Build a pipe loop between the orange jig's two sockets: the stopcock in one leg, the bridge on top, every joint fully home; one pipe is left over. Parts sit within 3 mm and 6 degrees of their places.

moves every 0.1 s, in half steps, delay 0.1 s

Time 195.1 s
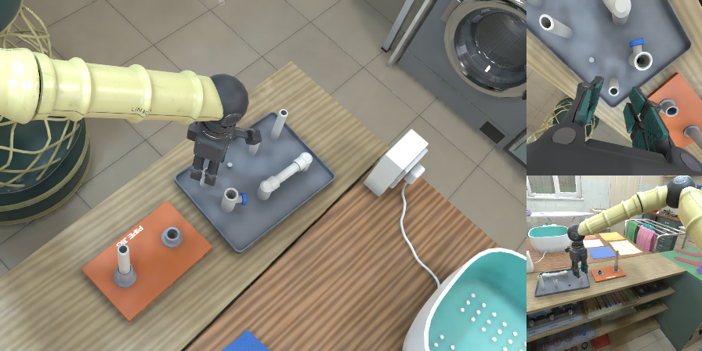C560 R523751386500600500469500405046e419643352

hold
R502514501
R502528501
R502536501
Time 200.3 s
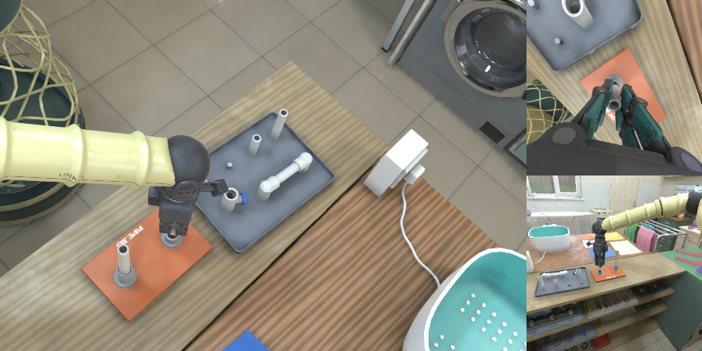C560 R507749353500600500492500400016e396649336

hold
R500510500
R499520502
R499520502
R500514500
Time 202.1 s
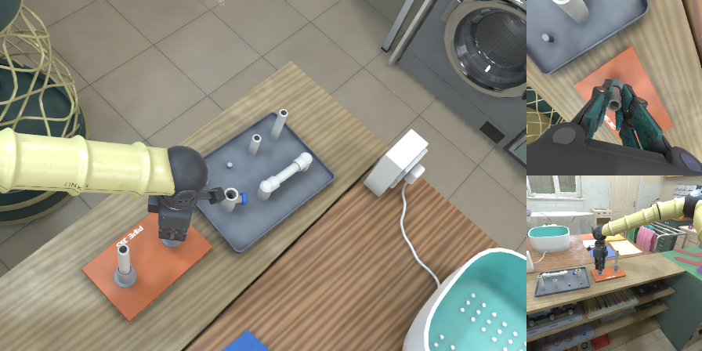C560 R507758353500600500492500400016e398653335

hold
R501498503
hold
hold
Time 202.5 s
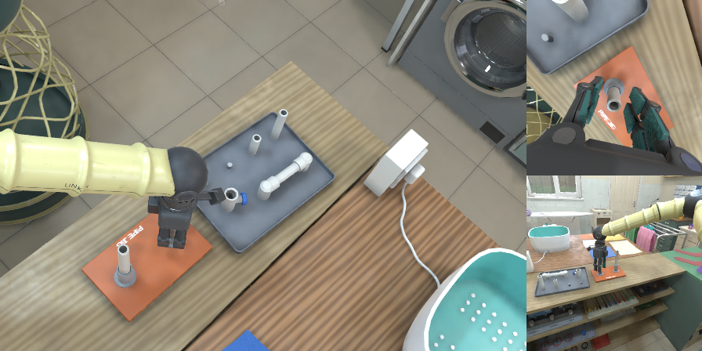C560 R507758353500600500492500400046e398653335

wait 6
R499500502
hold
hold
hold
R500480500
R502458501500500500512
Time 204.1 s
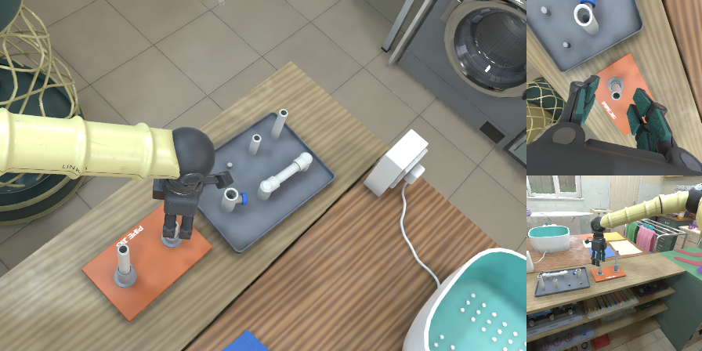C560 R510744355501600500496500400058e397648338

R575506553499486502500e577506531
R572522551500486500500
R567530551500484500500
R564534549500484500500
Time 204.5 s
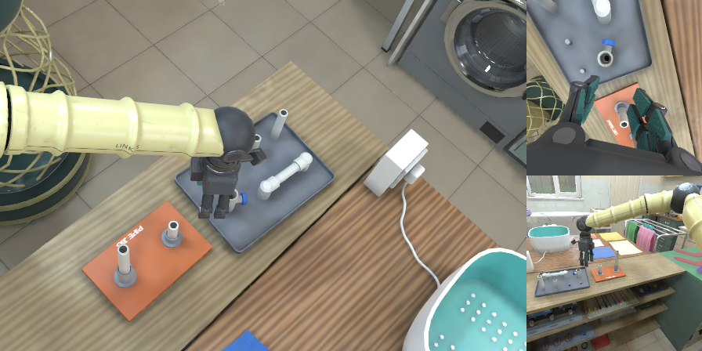C560 R526745366500600500508500400058e412649344

R550534537501488498500
R531530522501492498500e532522509
R512518510e513516502
hold
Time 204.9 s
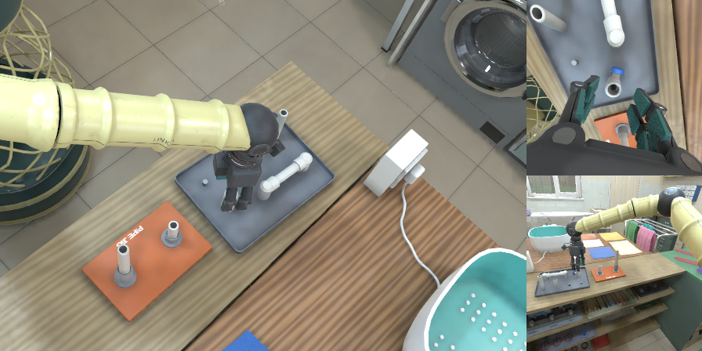C560 R535752373499600500516500401058e424653350

hold
hold
hold
hold
R502518501500498500500
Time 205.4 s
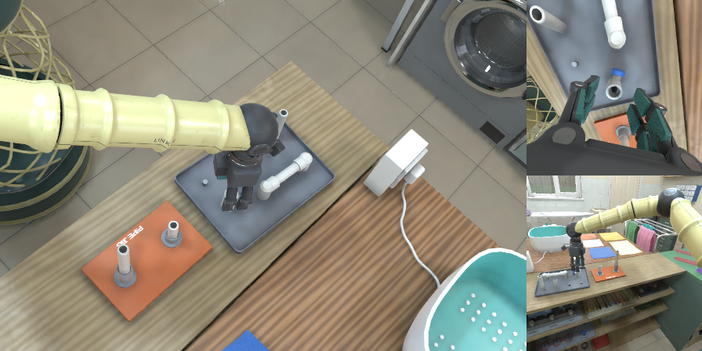C560 R535753373500600500516500401058e425654350

R502534504498496499500
R501542503
R499538502
R500522500
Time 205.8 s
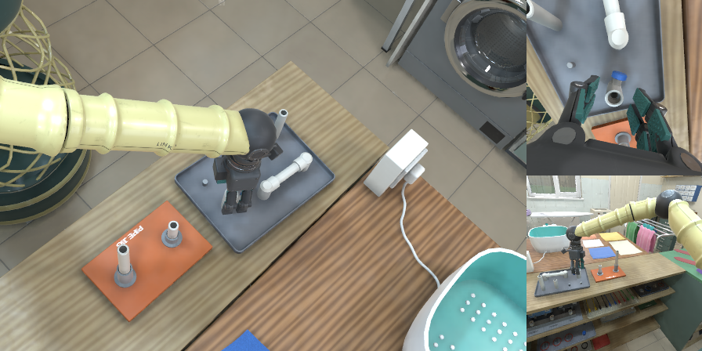C560 R536760374500600500518500402058e427656350

hold
hold
R499498502
hold
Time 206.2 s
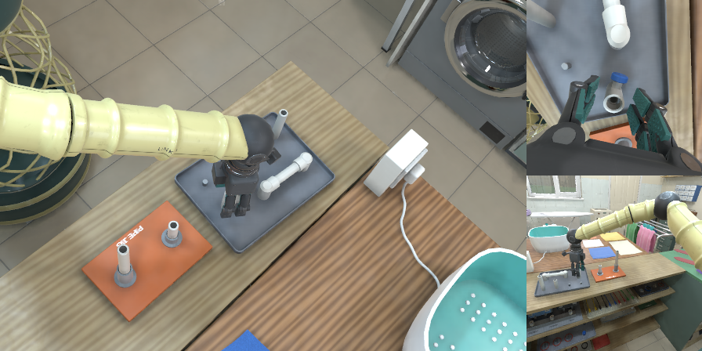C560 R536762374500600500518500402058e427657350

hold
hold
R499498502500500500460
R500500500500500500460
R502500501500500500460
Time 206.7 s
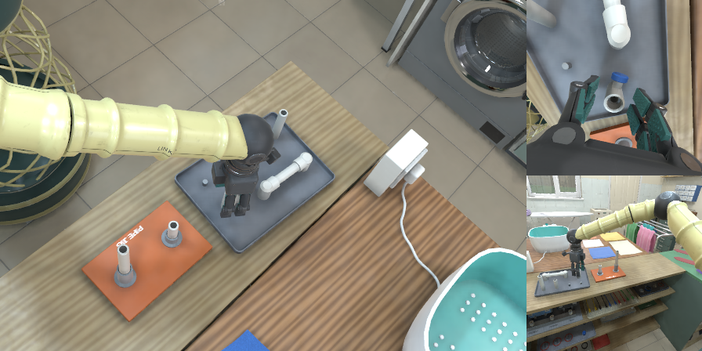C560 R535762374500600500518500402057e427657350

R502500501500500500460e499508494
Re499508494
hold
hold
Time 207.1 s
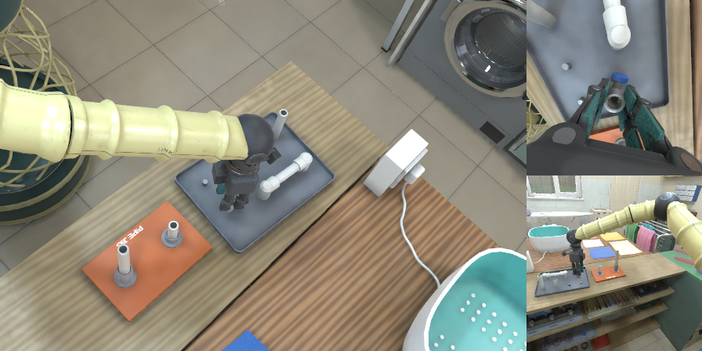C560 R536762374500600500517500402026e427658349

hold
R499476502
R497454501500496500500
R493444496500478500500
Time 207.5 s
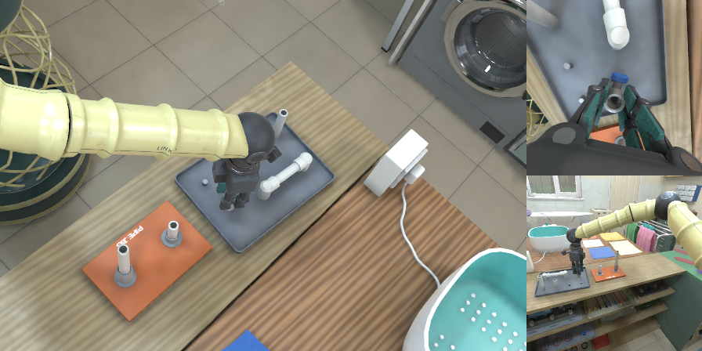C560 R536757374501600500519500402026e426655349

R487448491500460500500
R483454486500448500500e470498480
R478460486499442502500e468506477
R475466484501440503500
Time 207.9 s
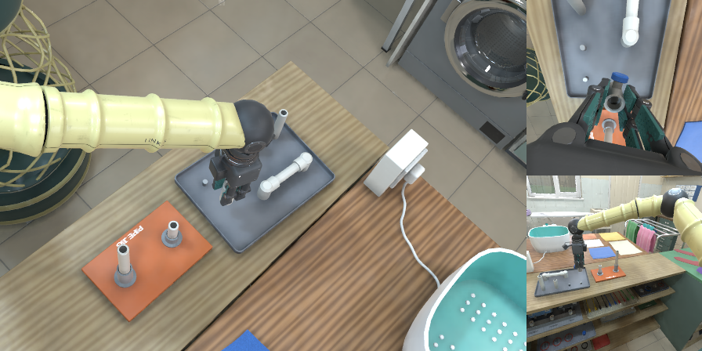C560 R532748371501600500548499412026e421653347

R473468483502440501500
R473470480500438500500
R469472478500438500500e463508476
R469472478500440500500e461512475
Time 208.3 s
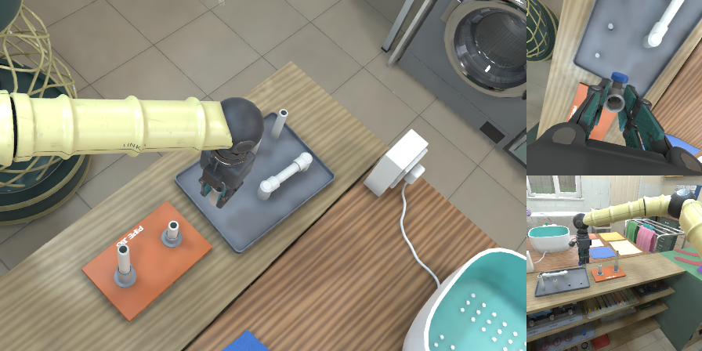C560 R526741367500600500583500444026e413654342

R469474478500440500500e462508478
R469474478500438500500e464508479
R468474479499438502500e461508479
R468478477499440502500e463510480
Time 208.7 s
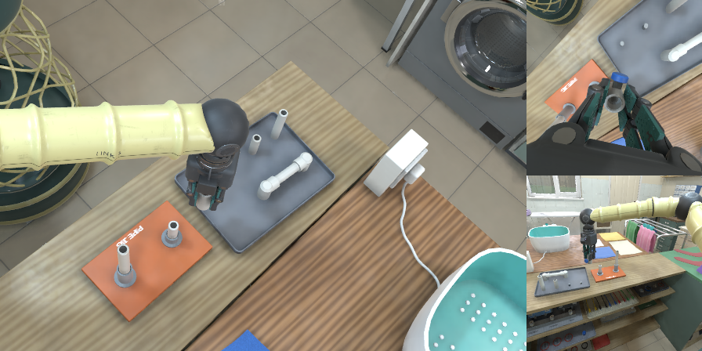C560 R519735362500600500599500488026e404656337

R466480475500440500500e463512480
R464486474500440500500e461514479
R464494474500440500500e463516480
R471508479500440500500e469520482
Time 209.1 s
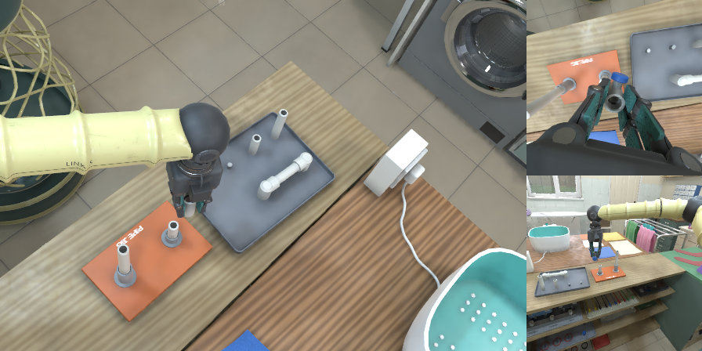C560 R512732356500600500594500534026e396659332

R476520482500442500500e477522485
R485526490499452502500e488518490
R494522498499466502500e497516493
R499512502500482500500
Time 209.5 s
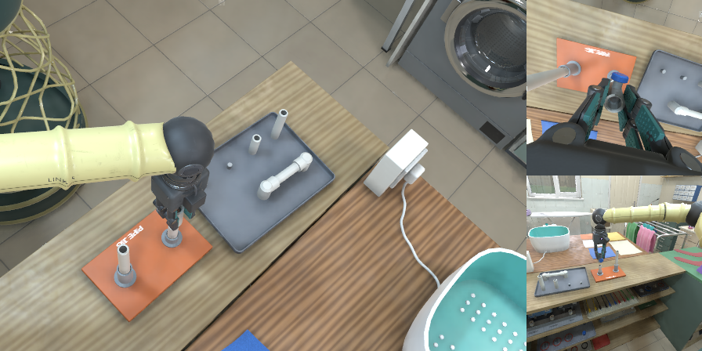C560 R507736352500600500574500568026e390663329

hold
hold
hold
hold
R501512503
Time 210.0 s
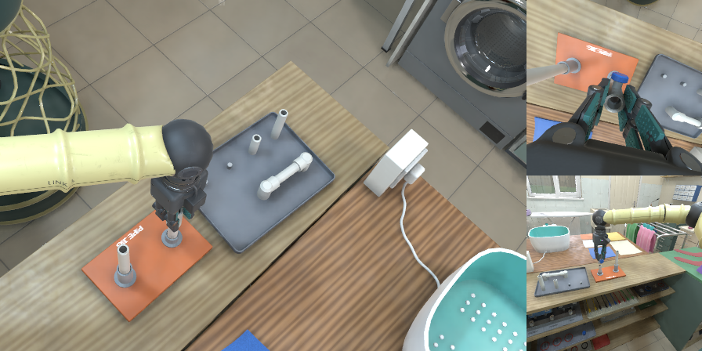C560 R507737352500600500570500571026e390665328

R501524503500502500500
R502522501
R500514500
R499510502
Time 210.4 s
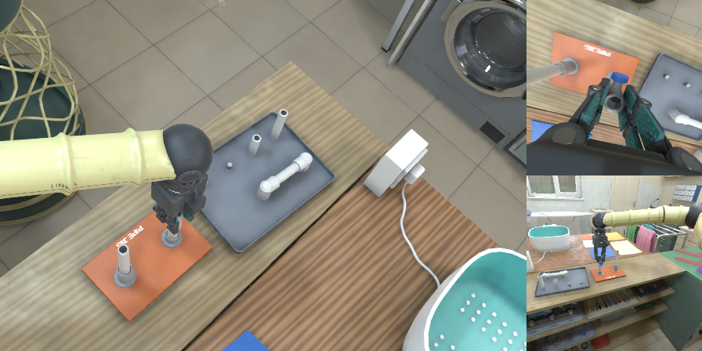C560 R507741353500600500571500571026e391666328

R499510502
R499514502
R499516502
R499514502
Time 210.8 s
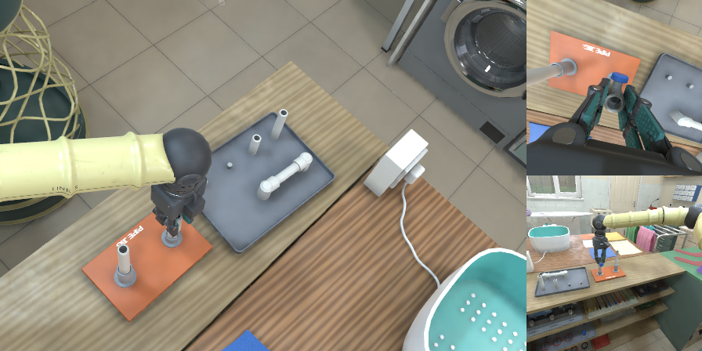C560 R507744353500600500571500571026e391666328

R501512503
hold
hold
R500506500
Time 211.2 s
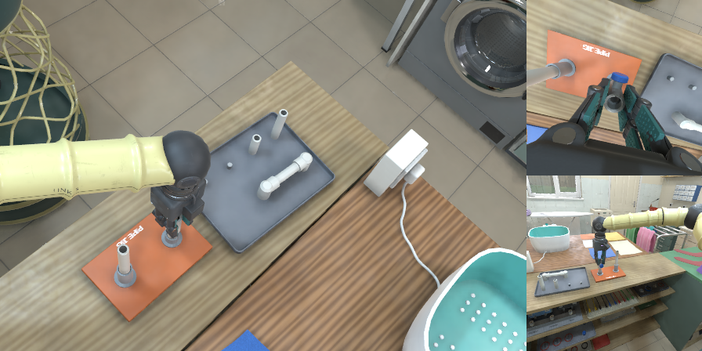C560 R507746353500600500571500571026e391667328

hold
hold
R502502501
R502500501500500500532
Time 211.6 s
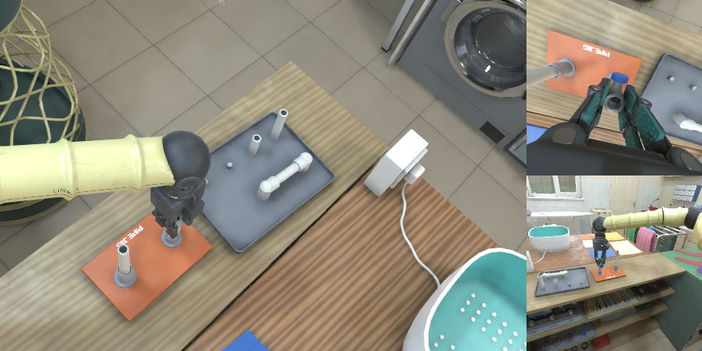C560 R507746353500600500571500571026e391667328

hold
R499498502
hold
hold
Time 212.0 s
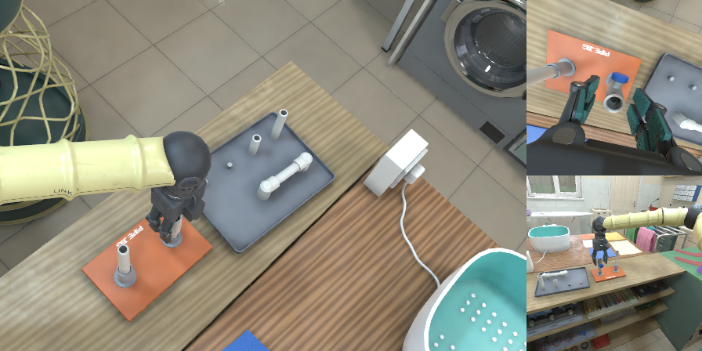C560 R507746353500600500571500571058e391667328

hold
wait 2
R500476500
R502452504500502500488e498488503
R512434518500512500500e508478510
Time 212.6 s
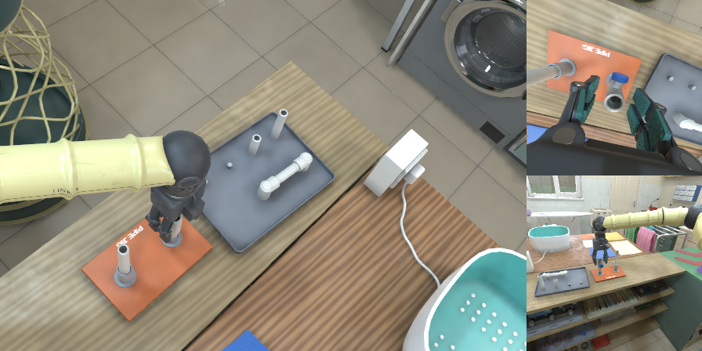C560 R507744352500600500571500571058e391666328

R524432532500522500500e523466520
R540450552499530502500e544464528
R551476569499534502500e560472532
R556498575500534500500e568478535
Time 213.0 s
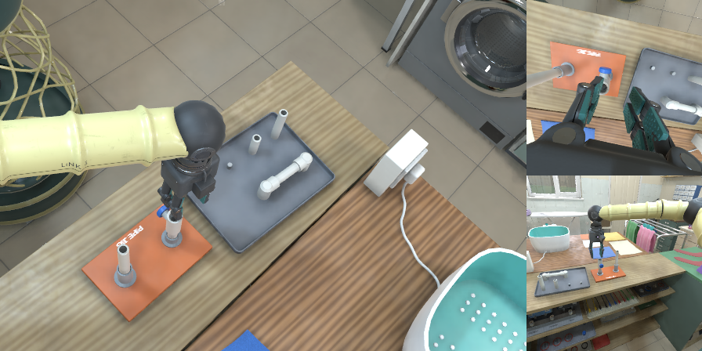C560 R512731359500600500581500559046e396660332

R555508574500536500500e567482536
R555512574500536500500e568486539
R556514575500534500500e568488542
R558514576501534498500e569490545
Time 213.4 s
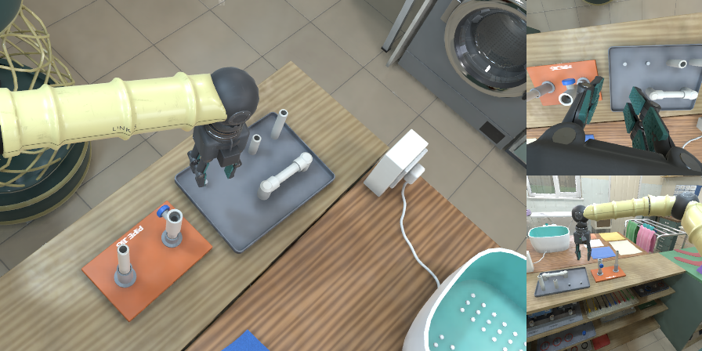C560 R526732378499600500595501532046e415655343

R556514575499536497500e568492546
R555514574498536499500e567494548
R555514576500534500500e566494552
R555518574501534498500e563496553
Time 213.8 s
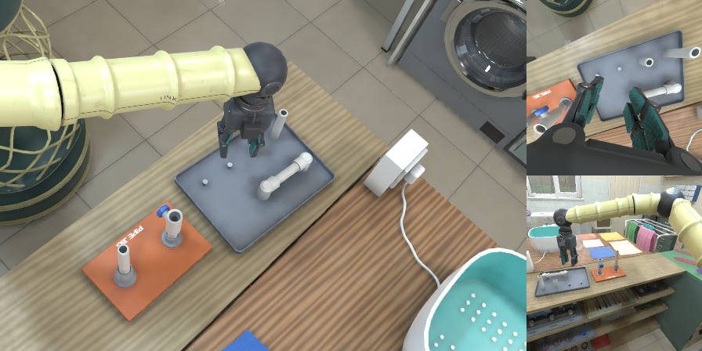C560 R537735392499600500600501508046e427654351

R551522569501534498500e558502550
R538524551501528498500e546504539
R524524532498520499500e530508524
R510516514e515508510
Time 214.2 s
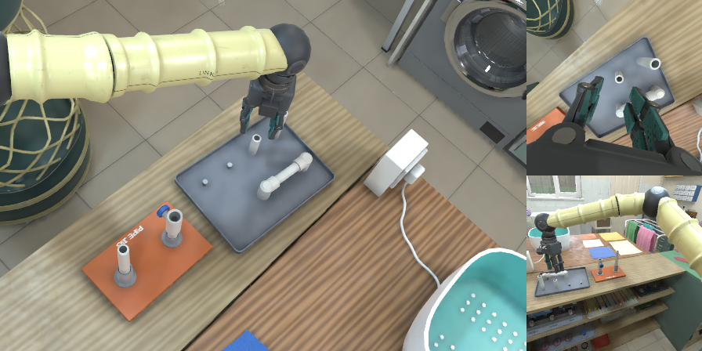C560 R548739407500600500599500484046e440654362

R502506504501502498500e503502502
hold
hold
hold
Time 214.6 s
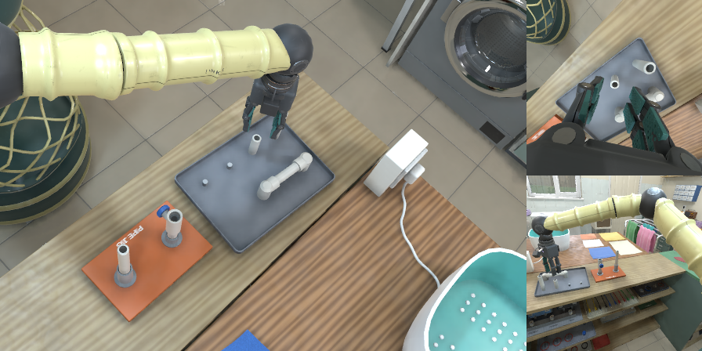C560 R549742408500600500598500479046e442655363

hold
R501516503
R501534503
R502554501
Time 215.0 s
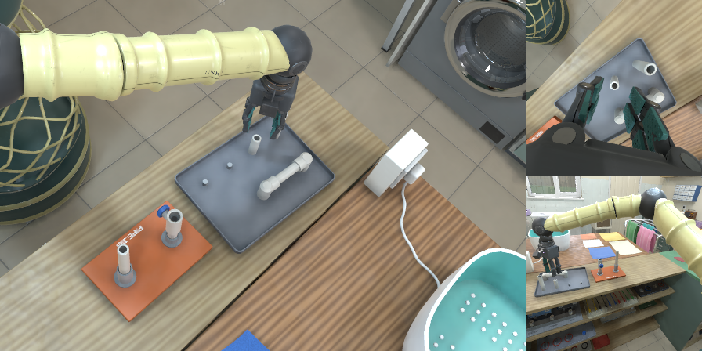C560 R549744409500600500598500480046e442655363

R502564501e514530497
R501560503e515534495
R499548502
R500538500
